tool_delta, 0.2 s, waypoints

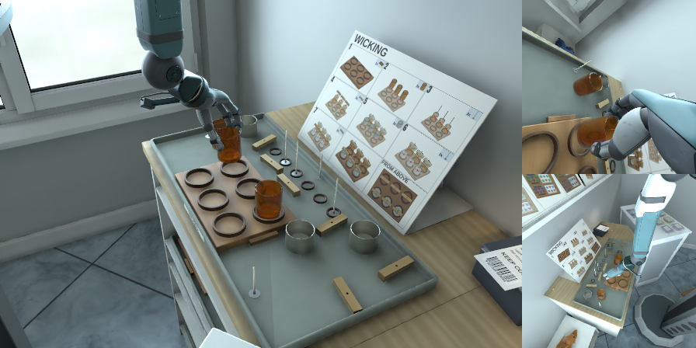R -78 523 868, 32 94 -11, 41 -3 91, 47, tips 16 14 124, 21 76 125, 4 77 125. Camera 627, 0 58 81, 100 0 0

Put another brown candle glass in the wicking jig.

R491497510501500503485t501512498i500493499m500495499
